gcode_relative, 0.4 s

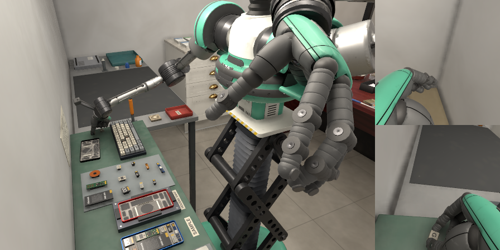R 516 -466 15, 40 -14 -91, -33 -94 0, 2, tips 16 34 124, 16 60 125, 7 44 71, -9 40 62, -21 39 56. L 376 497 500, 73 6 -68, 4 -100 -5, 96, tips 15 12 123, 21 -106 124, 4 -106 125, -13 -107 122, -28 -104 102. Base. Camera 503 666 626, -33 -81 -49, -92 38 -2

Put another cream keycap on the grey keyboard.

T1 G91 G1 X-0.1 Y0.6 Z14.9 A0.0 B0.0 C1.7 S0.1
T1 M100 (middle) 0.1 0.2 -3.1
T1 M100 (ring) -0.5 0.3 -2.4
T1 M100 (little) -0.5 0.6 -2.2
